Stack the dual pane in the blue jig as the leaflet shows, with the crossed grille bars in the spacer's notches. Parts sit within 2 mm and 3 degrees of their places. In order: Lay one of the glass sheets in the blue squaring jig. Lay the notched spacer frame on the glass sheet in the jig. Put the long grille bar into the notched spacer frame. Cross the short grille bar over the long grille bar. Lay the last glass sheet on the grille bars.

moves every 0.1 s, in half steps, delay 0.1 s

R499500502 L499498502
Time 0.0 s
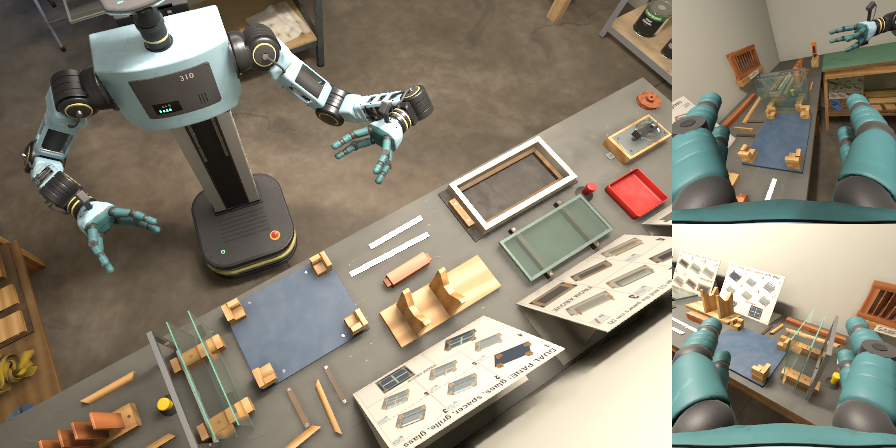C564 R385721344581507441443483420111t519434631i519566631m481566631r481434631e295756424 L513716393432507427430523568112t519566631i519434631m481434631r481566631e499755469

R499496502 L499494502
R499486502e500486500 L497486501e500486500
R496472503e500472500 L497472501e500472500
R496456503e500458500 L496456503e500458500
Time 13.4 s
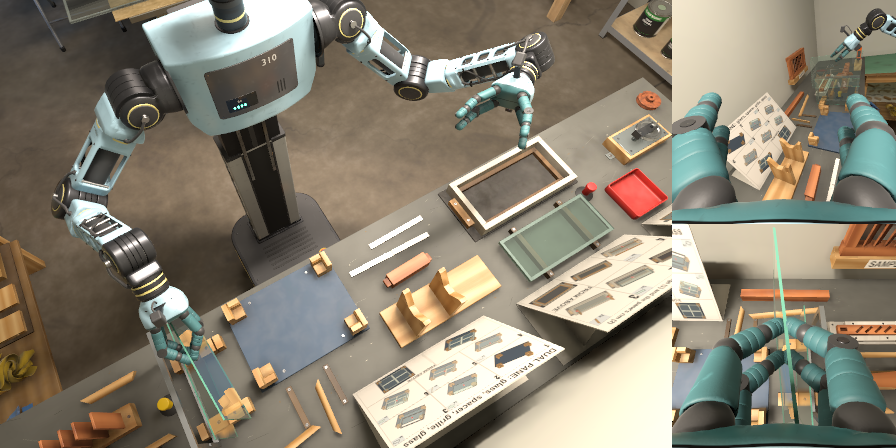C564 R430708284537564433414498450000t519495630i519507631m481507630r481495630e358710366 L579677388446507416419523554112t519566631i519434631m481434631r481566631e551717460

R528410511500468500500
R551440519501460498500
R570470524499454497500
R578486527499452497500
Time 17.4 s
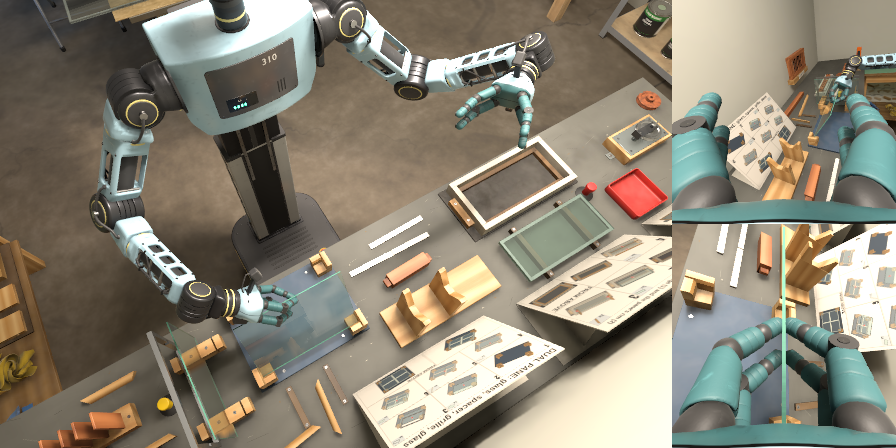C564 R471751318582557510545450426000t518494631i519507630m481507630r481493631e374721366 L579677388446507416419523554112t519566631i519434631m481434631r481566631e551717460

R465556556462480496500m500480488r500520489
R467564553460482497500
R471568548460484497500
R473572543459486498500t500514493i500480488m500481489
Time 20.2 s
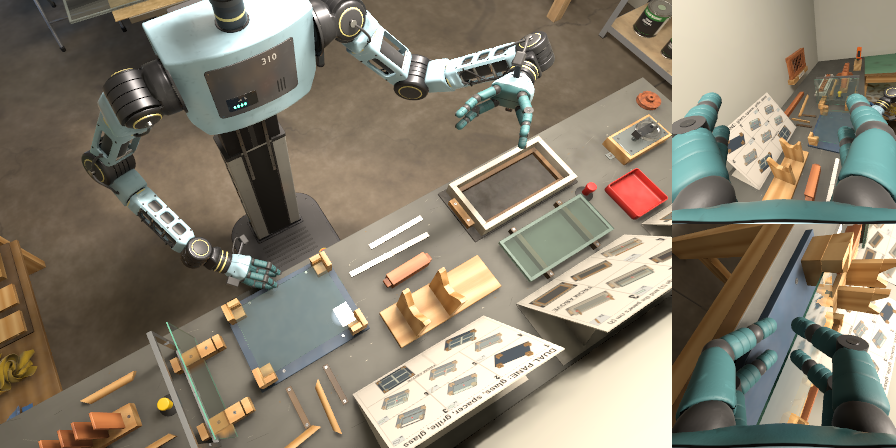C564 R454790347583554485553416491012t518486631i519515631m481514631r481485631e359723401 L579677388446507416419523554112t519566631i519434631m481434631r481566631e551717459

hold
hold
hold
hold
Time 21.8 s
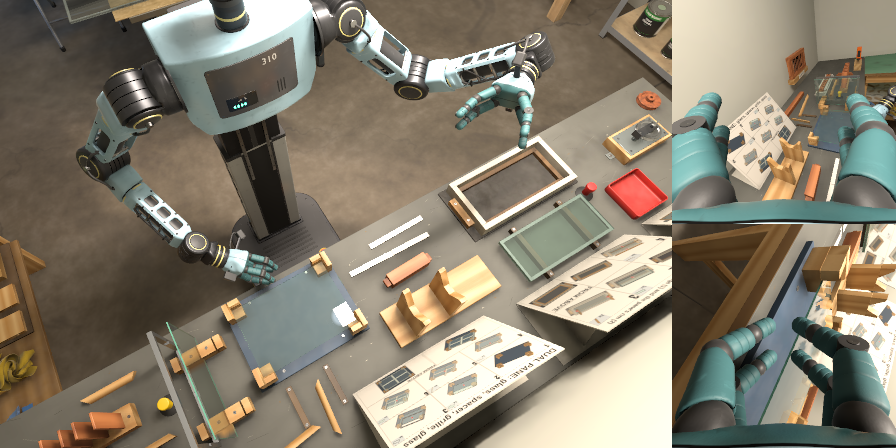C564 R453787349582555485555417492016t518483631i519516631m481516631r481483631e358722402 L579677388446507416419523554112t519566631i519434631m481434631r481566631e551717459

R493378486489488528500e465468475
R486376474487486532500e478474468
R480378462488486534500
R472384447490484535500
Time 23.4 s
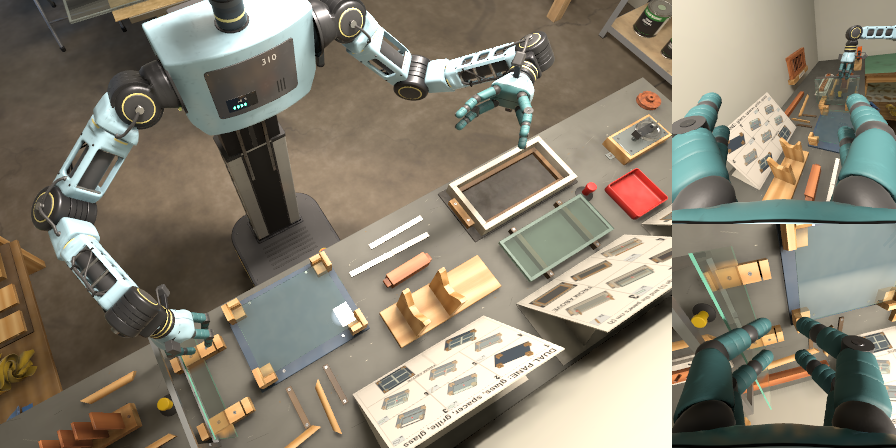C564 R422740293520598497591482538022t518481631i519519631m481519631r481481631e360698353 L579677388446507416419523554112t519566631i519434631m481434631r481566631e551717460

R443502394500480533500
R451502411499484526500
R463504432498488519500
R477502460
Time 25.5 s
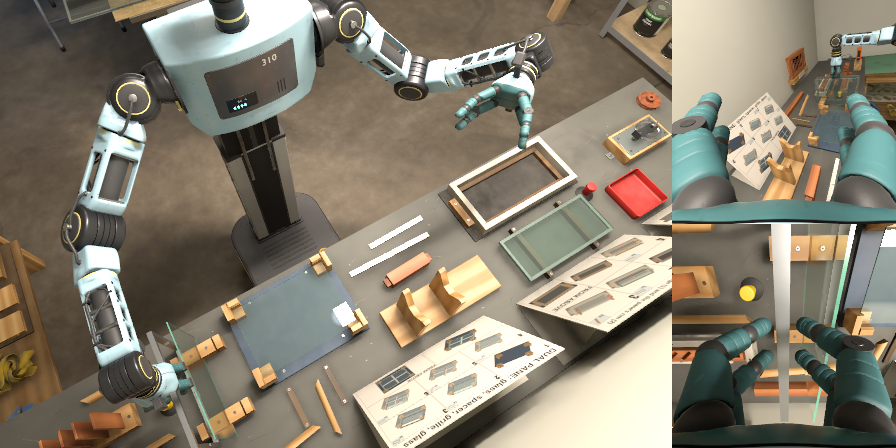C564 R410749271500600500587500550022t518481631i519519631m481519631r481481631e378696341 L579677388446507416419523554112t519566631i519434631m481434631r481566631e551717460

Rt500505500i500495500m500496500r500505500
Rt500505500i500494500m500496500r500505500
Rt500505500i500495500m500496500r500505500
Rt500503500i500497500m500496500r500505500
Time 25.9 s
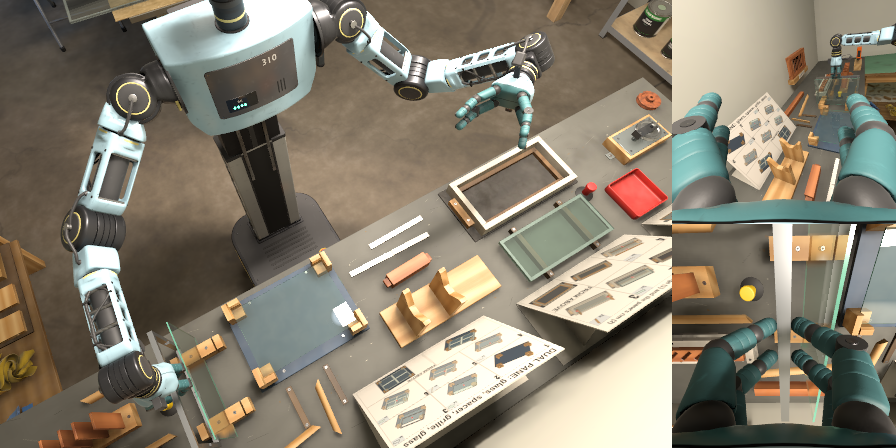C564 R410749271500600500587500550010t518487631i519514631m481515631r481486631e378696341 L579677388446507416419523554112t519566631i519434631m481434631r481566631e551717460

Rt500501500m500499500r500501500
Rt500513494i500479490m500482492r500518491
Rt500524486i500464476m500466478r500534477
Rt500531479i500456463m500458466r500542465
Rr500541466
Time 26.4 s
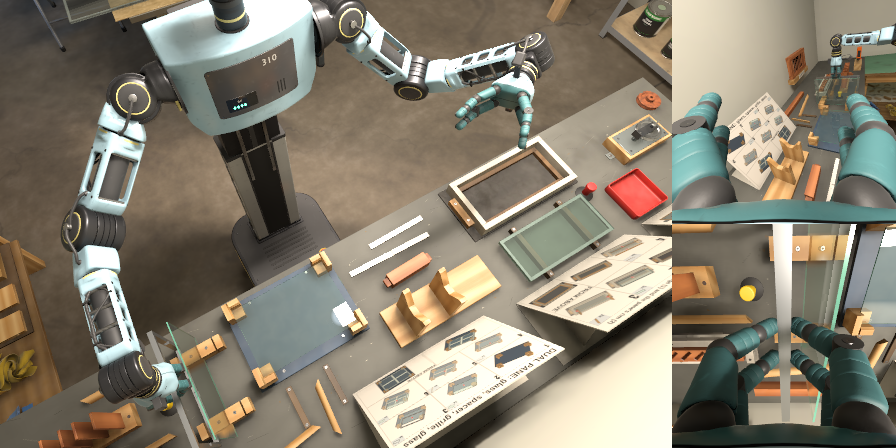C564 R410749271500600500587500550005t518490630i519511631m481512630r481490630e379696341 L579677388446507416419523554112t519566631i519434631m481434631r481566631e551717460

Ri500457464m500459467
Rt500529481r500540467
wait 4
R499496502
hold
hold
hold
R498480504
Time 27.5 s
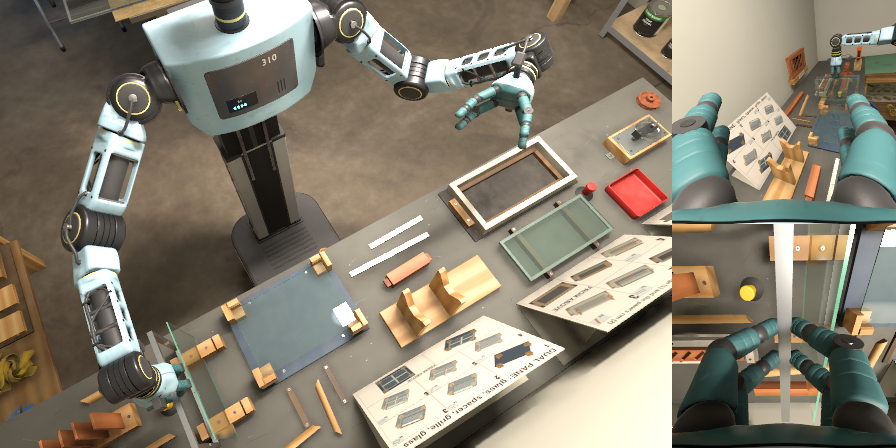C564 R410748271500600500587500550004t518490630i519511631m481511630r481490630e379696341 L579677388446507416419523554112t519566631i519434631m481434631r481566631e551717460

R498458504
R499430502
R501408503
R499388502
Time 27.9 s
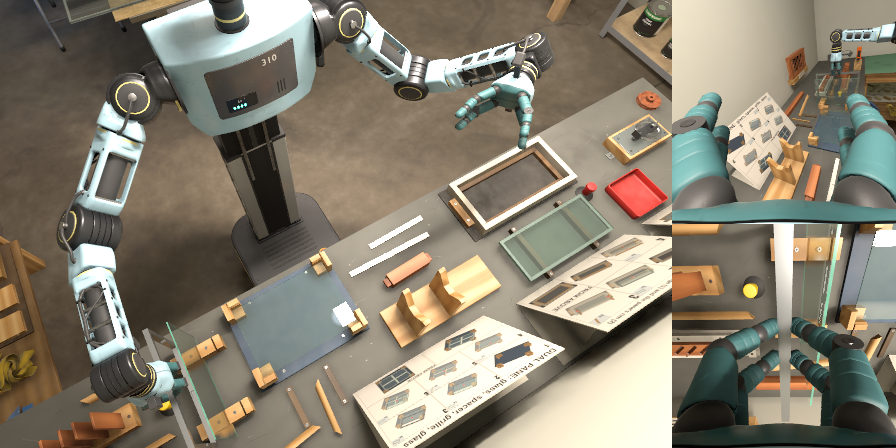C564 R410740271500600500587500550004t518490630i519511631m481511630r481490630e378694341 L579677388446507416419523554112t519566631i519434631m481434631r481566631e551717460

R498376504
R498368504
R500366504e512436479
R501368503e511424481
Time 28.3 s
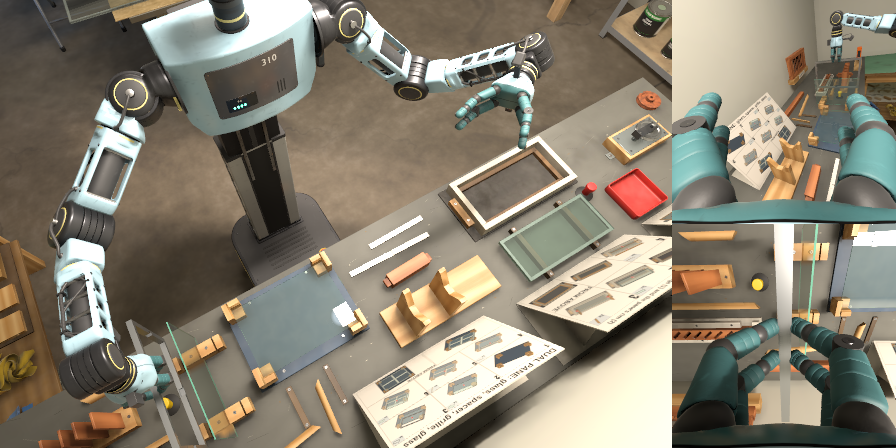C564 R410718271500600499587500550004t518490630i519511631m481511630r481490630e378687338 L579677388446507416419523554112t519566631i519434631m481434631r481566631e551717460

R501370503500502500500e508410484
R511380510500514500500e509408486
R527394517500528500500e512414493 Le500500500
R557430529500538500500e520440494
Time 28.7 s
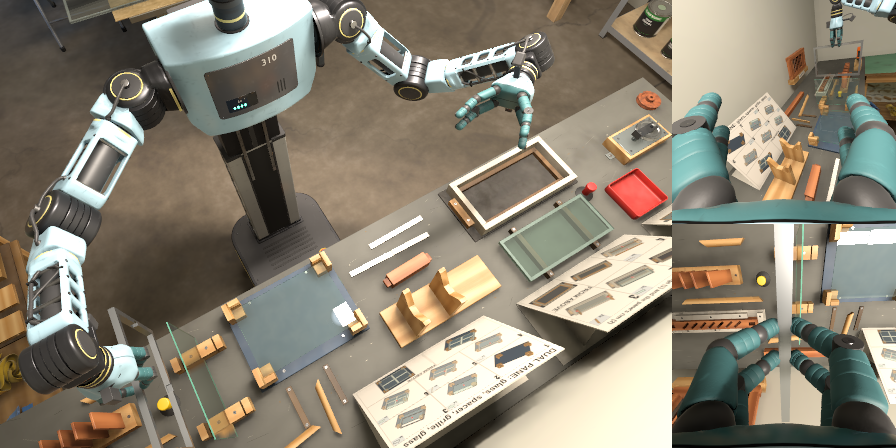C564 R412696272500600499589501546004t518490630i519511631m481511630r481490630e379672335 L579677388446507416419523554112t519566631i519434631m481434631r481566631e551717460

R582462538500542500500e527466495
R595488542501544498500e532486493
R601496545501544498500e534484494
R601498545501544498500e535476496
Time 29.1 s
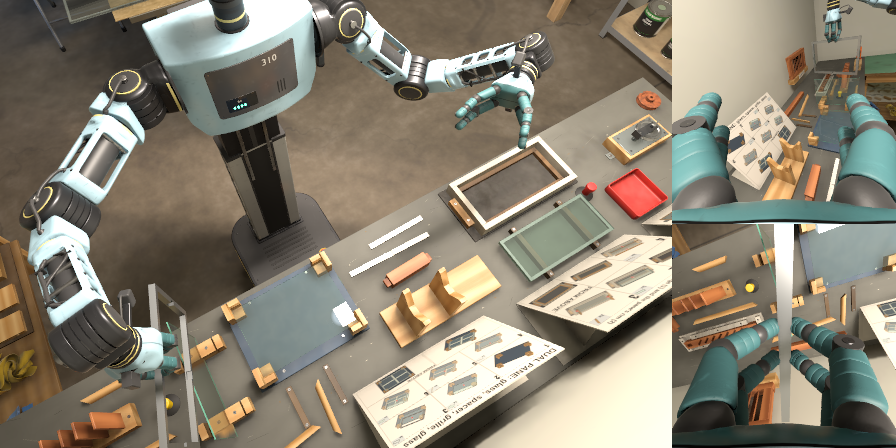C564 R426689277499600499598501520004t518490630i519511631m481511630r481490630e383664334 L579677388446507416419523554112t519566631i519434631m481434631r481566631e551717460

R600498547501544498500e539466496
R599500548499546497500e541470497
R599502548499546497500e551482495
R600508547501546498500e559494497
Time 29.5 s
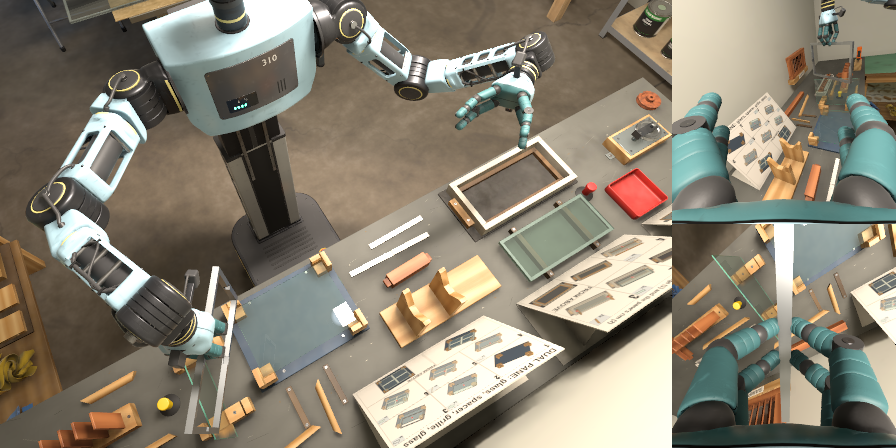C564 R445689285499600499600501492004t518490630i519511631m481511630r481490630e389659333 L579677388446507416419523554112t519566631i519434631m481434631r481566631e551717460

R600516547501544498500
R597528543501544498500
R591538542499544497500
R583552539499544497500
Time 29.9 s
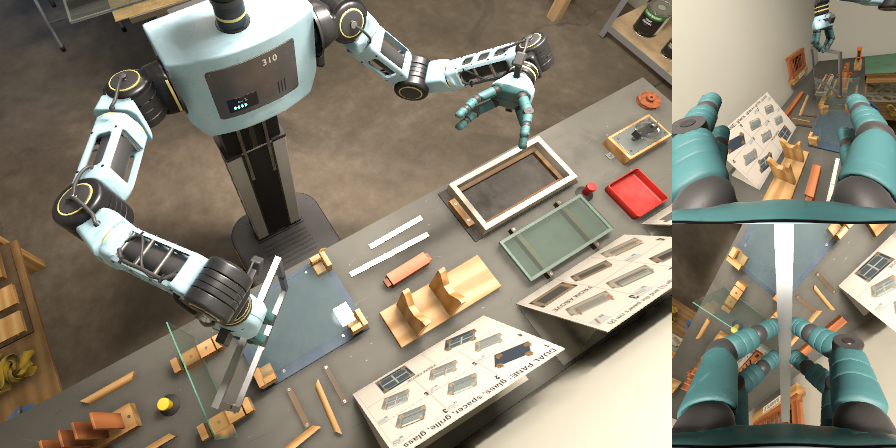C564 R463692292499600499593501464004t518490630i519511631m481511630r481490630e400659332 L579677388446507416419523554112t519566631i519434631m481434631r481566631e551717460

R573564536501544498500
R561578531501544498500
R550588525499546497500t501528482i500457463m500459466
R537598520499546497500e523542502
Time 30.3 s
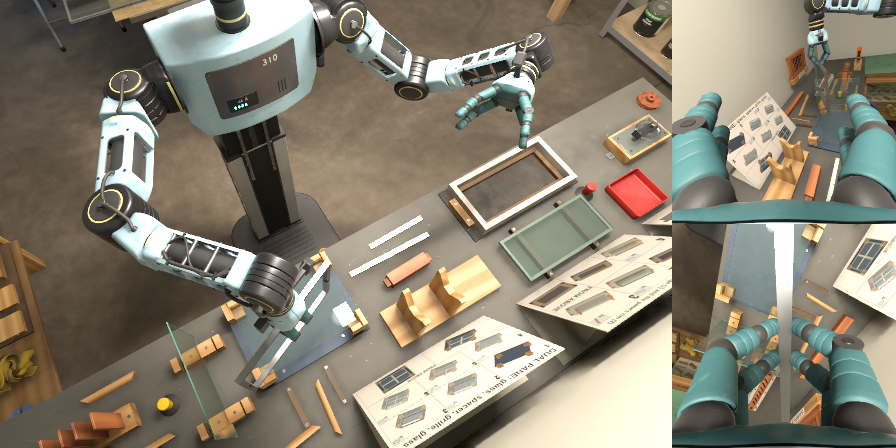C564 R477704298499600500580501439004t518490630i519511631m481511630r481490630e409663332 L579677388446507416419523554112t519566631i519434631m481434631r481566631e551717460

R528602515499544497500e516538503
R515598509499540497500
R508586506499536497500
R502568505501528498500
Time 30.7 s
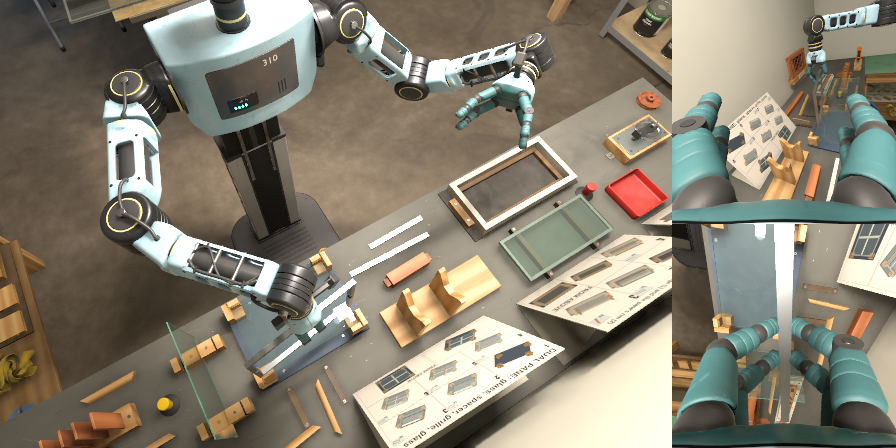C564 R482722300499600499560500420004t519490630i519511631m481511630r481490630e412670333 L579677388446507416419523554112t519566631i519434631m481434631r481566631e551717460

R498550504501520498500
R496528503
R496512500498506499500
hold
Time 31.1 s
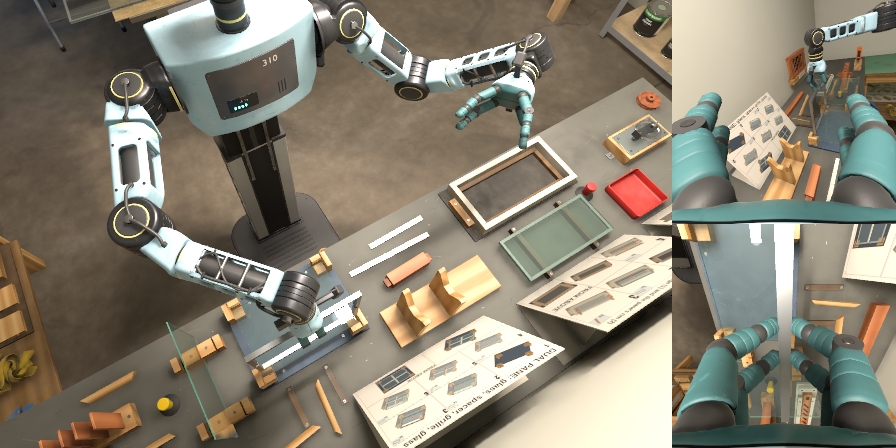C564 R483731301500600500550500414004t519490630i519511631m481511630r481490630e413675333 L579677388446507416419523554112t519566631i519434631m481434631r481566631e551717460

hold
R496498503
R496500505t500526484i500459467m500461470r500538471
R489512510492498494500t500522487i500463473m500466476r500533477
R483528518485498489500t500519490i500466477m500469480r500530481
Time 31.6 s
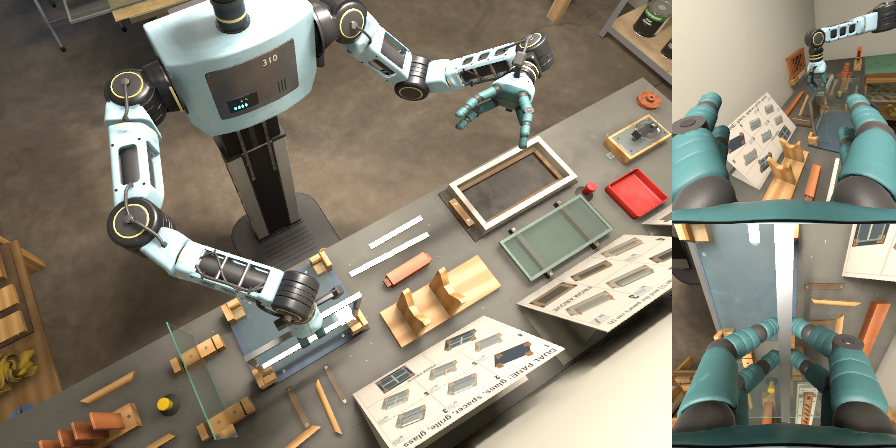C564 R483731301500600499550499413004t519490630i519511631m481511630r481490630e411676333 L579677388446507416419523554112t519566631i519434631m481434631r481566631e551717460

R474542528478498485500t500518491i500469480m500472482r500527483
R473546534476500485500t500516492i500471482m500474484r500525485
R473538538478500485500t500515493i500472484m500475486r500524487
R474528541480500486500i500473485m500476487r500523488
